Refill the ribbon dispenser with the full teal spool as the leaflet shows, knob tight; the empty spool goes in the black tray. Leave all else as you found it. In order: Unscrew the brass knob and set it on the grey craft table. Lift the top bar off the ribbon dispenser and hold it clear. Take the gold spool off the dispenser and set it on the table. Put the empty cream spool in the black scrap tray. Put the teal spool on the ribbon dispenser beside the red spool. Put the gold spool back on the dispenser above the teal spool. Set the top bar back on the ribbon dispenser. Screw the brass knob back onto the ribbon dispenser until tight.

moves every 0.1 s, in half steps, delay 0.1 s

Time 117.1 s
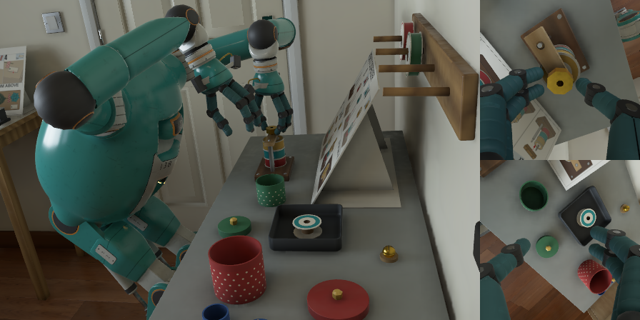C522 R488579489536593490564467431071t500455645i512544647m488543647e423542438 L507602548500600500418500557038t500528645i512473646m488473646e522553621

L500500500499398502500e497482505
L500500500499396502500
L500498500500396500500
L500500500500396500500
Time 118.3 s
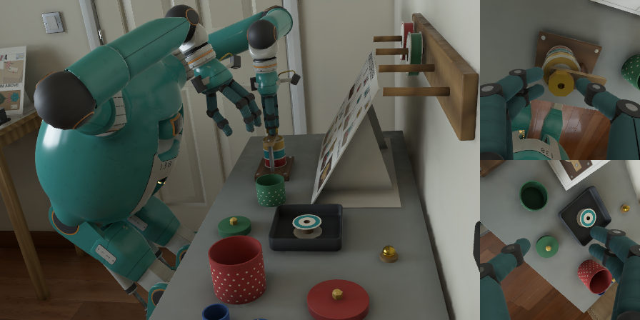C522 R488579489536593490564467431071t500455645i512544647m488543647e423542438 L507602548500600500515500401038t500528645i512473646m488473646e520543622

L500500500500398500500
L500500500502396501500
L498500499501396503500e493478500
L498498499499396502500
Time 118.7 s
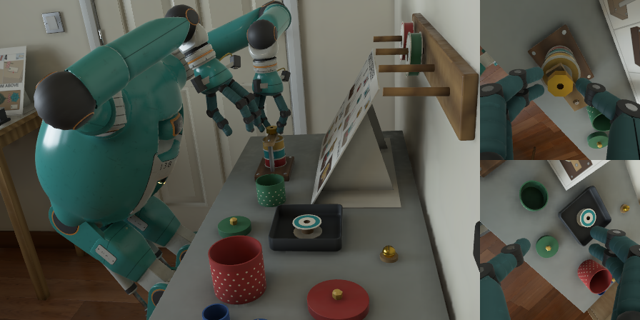C522 R488579489536593490564467431071t500455645i512544647m488543647e423542438 L507602548500600500580500440038t500528645i512473646m488473646e519539622

L500500500500396500500
L500500500500398500500
L500500500499398502500
L500500500499396502500e490476500
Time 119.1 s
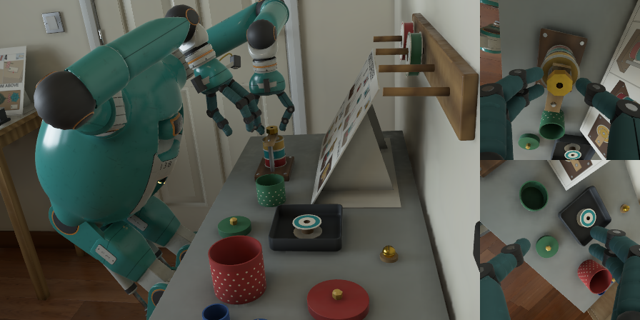C522 R488579489536593490564467431071t500455645i512544647m488543647e423542438 L507601548500600500599500512038t500528645i512473646m488473646e517535622

L500500500499406502500t500493500i500508500m500505500
L500498500499422502500t500491500i500510500
L500500500500448500500t500496500i500505500m500505500
L500500500500476500500t500501500i500504500m500505500
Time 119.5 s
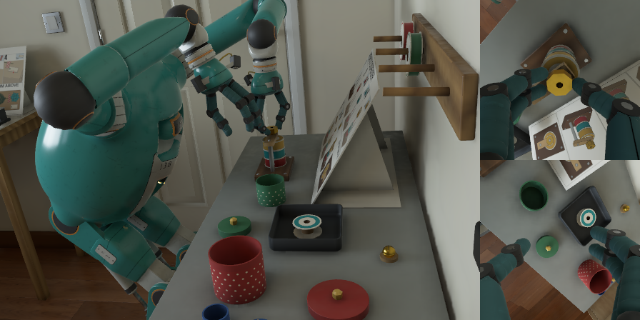C522 R488579490536593490564467431071t500455645i512544647m488543647e423542438 L507601548500600500577500564026t500522645i512480647m488478646e516531622

Li500501500m500505500
Lt500495499i500503499m500502499
L500500500500516500500t500488497i500508498m500506498
L500500500500542500500t500485495i500511496m500509496
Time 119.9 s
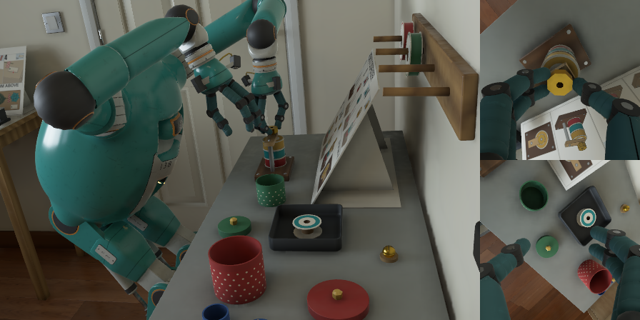C522 R488579489536593490564467431071t500455645i512544647m488543647e423542438 L507601548500600500578500563023t500521645i512482646m488480646e516532622

L501500498501570498500t500484494i500512496m500511496
L501500498501594498500i500511496
L500500500501606498500t500484494i500512496m500512496e506514502
L500500500500610500500
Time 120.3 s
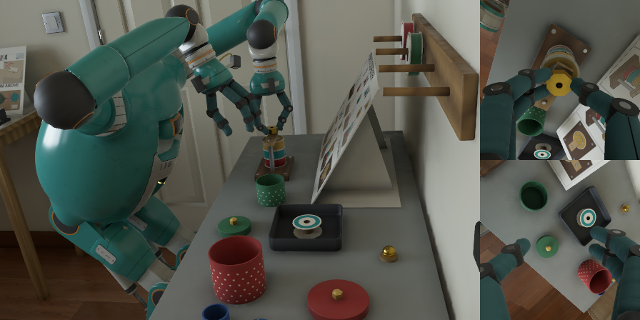C522 R488579490536593490564467431071t500455645i512544647m488543647e423542438 L507602548500600500600500504021t500520645i512482646m488481646e517535622

L500500500501610498500
L500500500501610498500i500511496
L499500502500612500500t500485494
L499500502498612499500e504514501
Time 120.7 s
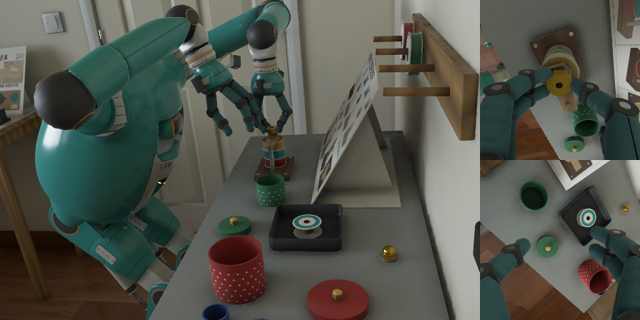C522 R488579489536593490564467431071t500455645i512544647m488543647e423542438 L507602548500600500570500429021t500520645i512483646m488481646e519540622

L499500502499610497500
L501500503501610498500t500481492i500513495m500513495
L501500503501612498500t500479491i500515494m500515495
L501500503501612498500t500478490i500516494
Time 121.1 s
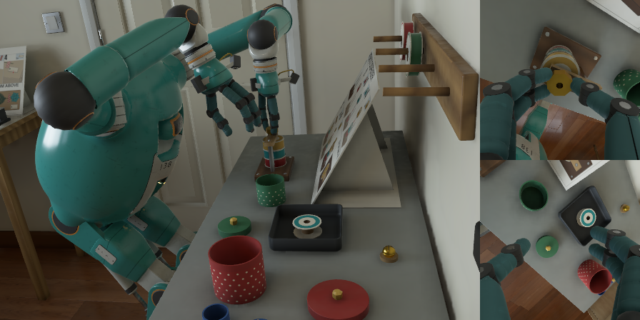C522 R488579489536593490564467431071t500455645i512544647m488543647e423542438 L507602547500600500495500400021t500520645i512483646m488481646e520544622

L501500503501610498500e504516501
L501500503500610500500i500515494
L502500504500612500500e503512502
L502500504501612498500
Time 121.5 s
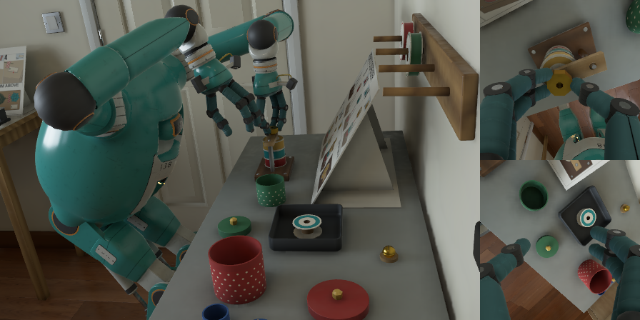C522 R488579489536593490564467431071t500455645i512544647m488543647e423542438 L507602547500600500423500436021t500520645i512483646m488482646e521548621

L502500504499610497500
L502500504499610497500
L502500504501610498500
L502500504501610498500e502508501
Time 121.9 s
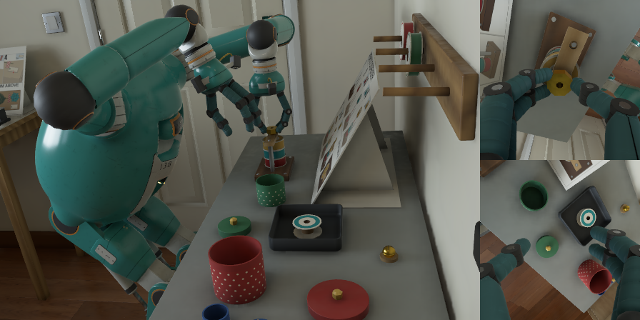C522 R488579489536593490564467431071t500455645i512544647m488543647e423542438 L507602547500600500401500513021t500520645i512483646m488482646e522552621

L503500502501612498500
L503500502501612498500
L505500503501610498500
L505500503501610498500
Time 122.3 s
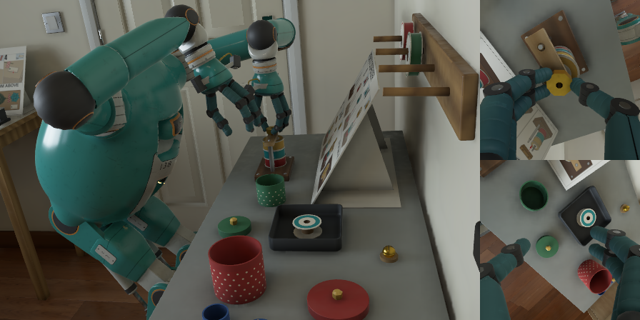C522 R488579489536593490564467431071t500455645i512544647m488543647e423542438 L506602548500600500443500582021t500520645i512483646m488482646e522554620

L503500502500600500500e502510501
L503500502500582500500
L503500502501556498500
L503500502501526498500
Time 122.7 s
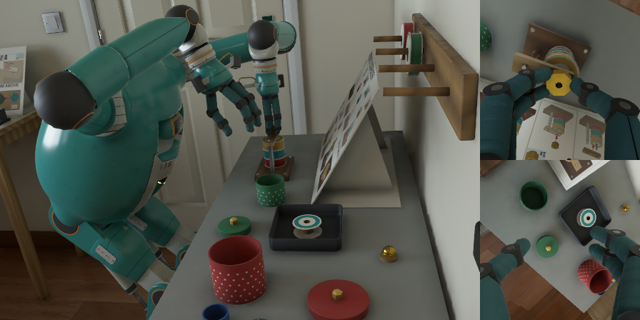C522 R488579489536593490564467431071t500455645i512544647m488543647e423542438 L507602548500600500500500600021t500519644i512483646m488481646e523556620

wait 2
Lt500484494i500513496m500512496
Lt500494498i500504499m500504499
Lt500501500i500499500m500499500
Lt500502500i500498500m500498500
Lt500503500i500497500m500497500
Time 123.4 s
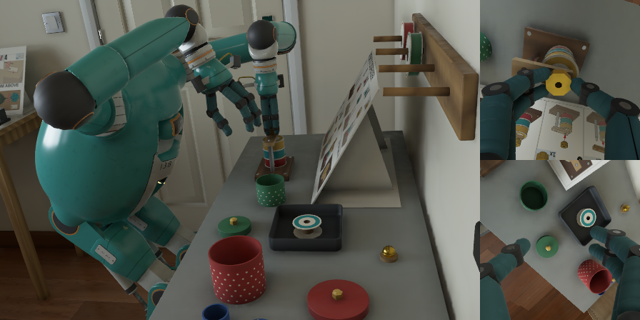C522 R488579489536593490564467431071t500455645i512544647m488543647e423542438 L507602548500600500504500600025t500521645i512480646m488479646e523556620

Lt500504500i500497500m500497500
Lt500505500i500494500m500495500
Li500494500
Lt500503501i500495500
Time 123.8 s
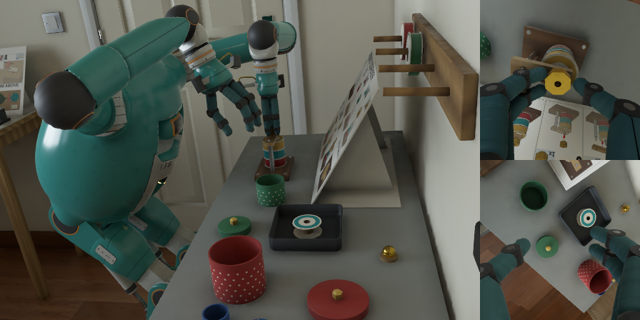C522 R488579490536593490564467431071t500455645i512544647m488543647e423542438 L507602548500600500503500600035t500526645i512474647m488474646e523556620

Li500498500
hold
Li500501500
L500500500500496500500
L501500498500474500500
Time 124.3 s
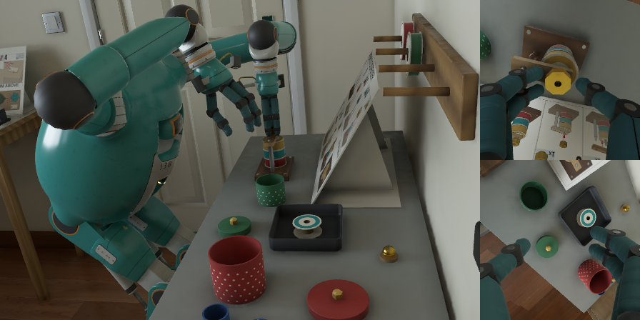C522 R488579489536593490564467431071t500455645i512544647m488543647e423542438 L507602548500600500503500600038t500528646i512473647m488473646e523556620

L501500498500448500500
L500500500499424502500e499490502
L500500500499406502500
L500500500500400500500
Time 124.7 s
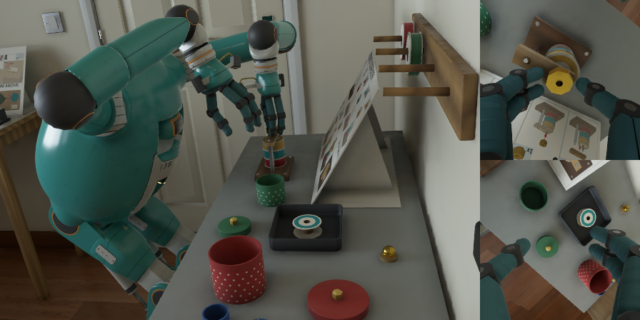C522 R488579489536593490564467431071t500455645i512544647m488543647e423543438 L507602548500600500460500591038t500528646i512473647m488473646e523555621

L500500500500398500500e497484501
L500500500499396502500
L500500500499396502500
L500502500499398502500
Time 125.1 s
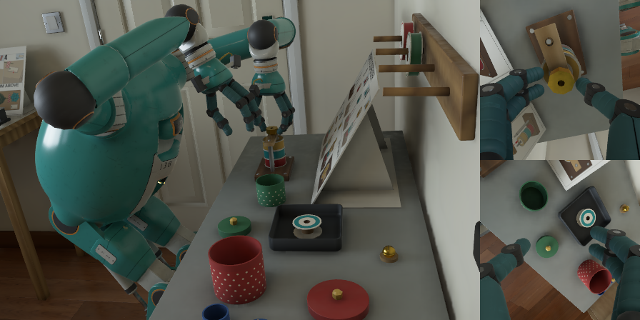C522 R488579490536593490564467431071t500455645i512544647m488543647e423542438 L507602548500600500407500538038t500528646i512473647m488473646e522552621

R500500500 L500500500500398500500e496480502
L500498500502396501500
L500498500499396502500
L500502500499396502500
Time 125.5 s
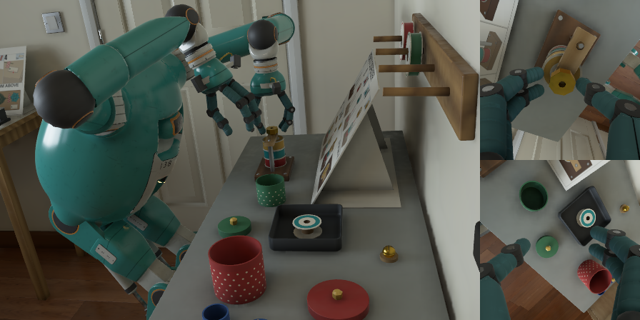C522 R488579490536593489564467431071t500455645i512544647m488543647e423542438 L507602548500600500407500462038t500528646i512473647m488473646e521549622

L500500500500398500500
L501500498500398500500e494478501
L500500500499396502500
L500498500499396502500
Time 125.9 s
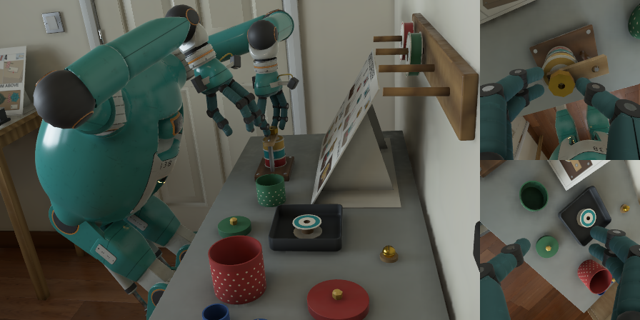C522 R488579489536593490564467431071t500455645i512544647m488543647e423542438 L507602548501600500460500408038t500528646i512473647m488473646e521545622

L500498500499398502500
L500500500501398503500
L498500499501396503500
L498500499500396500500e493478500
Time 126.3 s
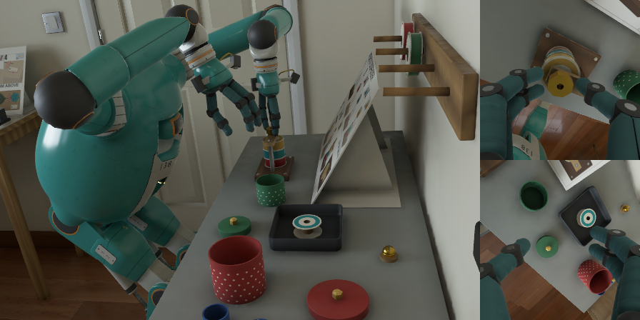C522 R488579490536593490564467431071t500455645i512544647m488543647e423542438 L507602548500600500535500406038t500528646i512473647m488473646e520542622

L500500500500398500500
L500500500499398502500
L500500500501400503500t500495500i500504500m500504500
L500500500502414501500t500489500i500511500m500511500e494482498
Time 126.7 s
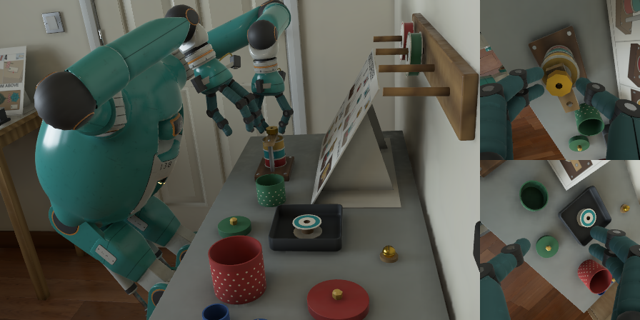C522 R488579490536593490564467431071t500455645i512544647m488543647e423542438 L507602548500600500590500457037t500528646i512473647m488473646e518539622

L500500500500432500500t500492498i500506499m500506499
L500500500500462500500t500497500i500502500m500502500
Lt500496499i500503499m500503499
Lt500483494i500512496m500513496
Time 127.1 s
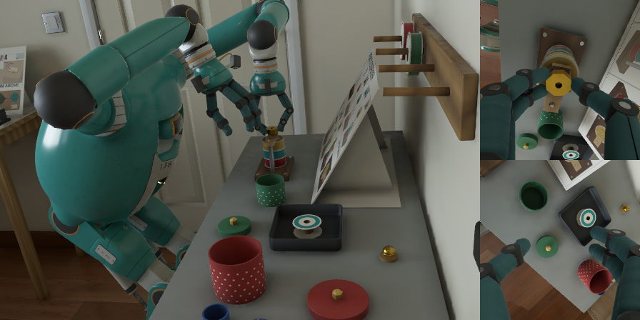C522 R488579490536593490564467431071t500455645i512544647m488543647e423542438 L507602548500600500600500497025t500521645i512479646m488478646e518536622

L500500500500504500500t500473487i500521492m500522492
L500500500500526500500t500469483i500524490m500526489
L500500500500556500500
L500498500498582499500
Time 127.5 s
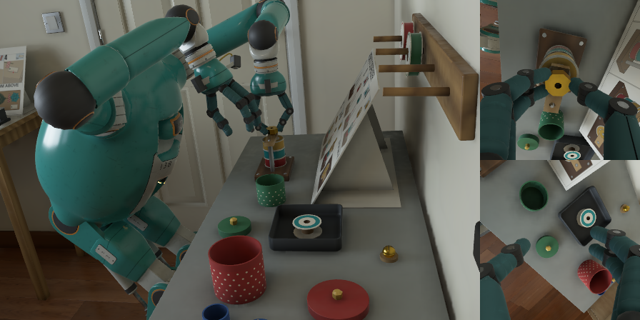C522 R488579489536593490564467431071t500455645i512544647m488543647e423542438 L507602548500600500599500483020t500518645i512482646m488480646e518538622

L499498502499600497500e503510502
L499500502501608498500i500523490
L499498502501608498500
L501498503501608498500
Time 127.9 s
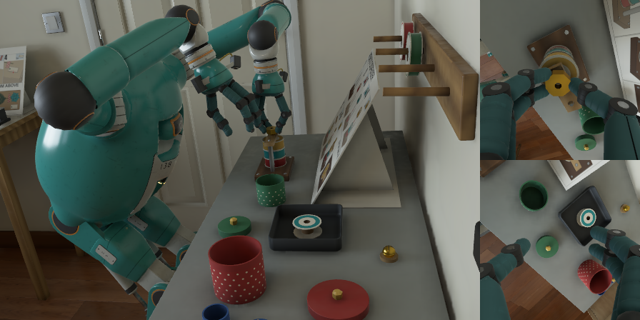C522 R488579489536593490564467431071t500455645i512544647m488543647e423542438 L507602547500600500561500421020t500518645i512482646m488480646e519542622

L501500503499610497500
L501500506501610498500e503510502
L501500506501608498500
L504500505501608498500
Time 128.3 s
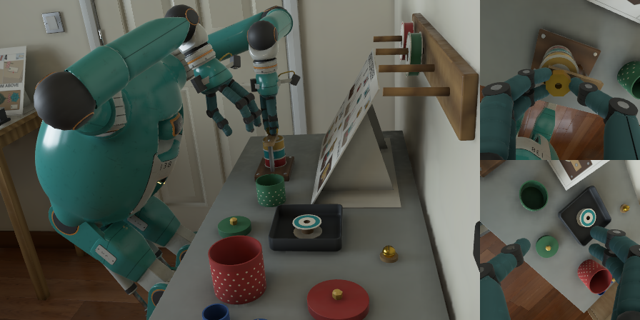C522 R488579489536593490564467431071t500455645i512544647m488543647e423542438 L507602547500600500484500401020t500519645i512483646m488481646e520545621

L504498505500610500500
L504500505501610498500
L504500505499608497500e503514502
L507500505499608497500
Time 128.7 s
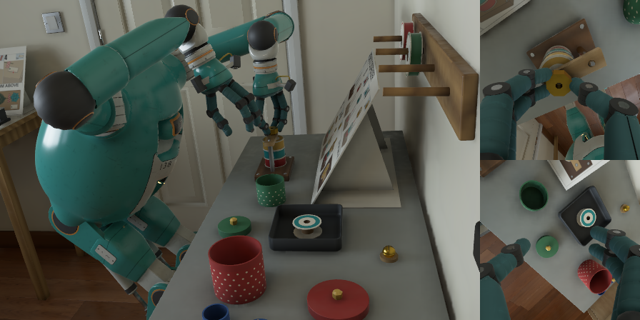C522 R488579489536593490564467431071t500455645i512544647m488543647e423542438 L507602547500600500417500444020t500519645i512483646m488481646e521549621

L507500505501606498500
L507500505501592498500i500521491m500523491
L507500505501572498500e501502503
L508500503501550498500
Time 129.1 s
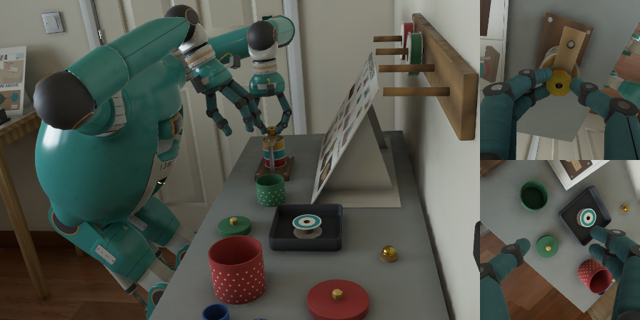C522 R488579489536593490564467431071t500455645i512544647m488543647e423542438 L506602547500600500401500513020t500519645i512483646m488482646e522552621

L508500503500534500500
L508500503500530500500
L506500502499530497500
L506500502499532497500
